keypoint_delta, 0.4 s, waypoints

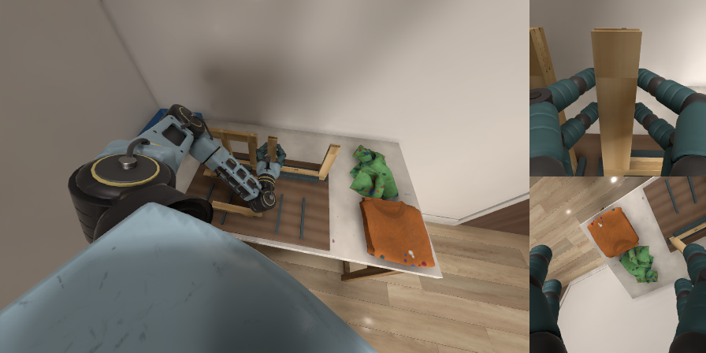R 355 46 99, 0 100 0, -76 0 65, 112, tips 19 -66 131, 19 66 131, -19 66 131, -19 -66 131. L 29 504 464, 17 0 99, 99 0 -17, 27, tips 19 20 130, 19 -23 131, -19 -22 131, -19 20 130. Base. Head 41 56. Camera 662, 0 83 56, 100 0 0

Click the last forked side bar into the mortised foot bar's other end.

R500500503501501499501501499 L500503500486499503514499499t500491497i500515495m500514495r500486495 B500500500 E499500
